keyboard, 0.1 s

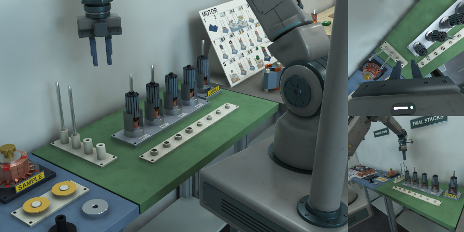R -200 386 1175, 0 100 0, 97 0 25, 26. Camera 1407, -1 43 90, 100 1 0

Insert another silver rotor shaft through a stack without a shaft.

> a18 f4 s11
